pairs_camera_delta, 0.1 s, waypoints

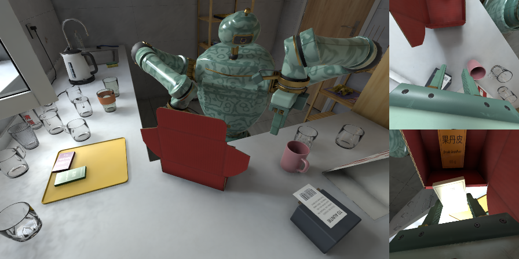R -105 22 711, -33 70 63, -16 62 -77, 57. L 242 -9 536, 2 79 61, 64 -48 60, 38. Base. Camera 1369, -1 -79 -61

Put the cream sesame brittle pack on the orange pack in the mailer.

R: position x=+84 y=+45 z=-9 rotation rx=-0.3 ry=+5.8 rz=+4.8 grip=-10 | L: position x=-1 y=+0 z=+0 rotation rx=+0.1 ry=+0.4 rz=+0.4 | base forward=+0 left=+0 turn_left=+0.0
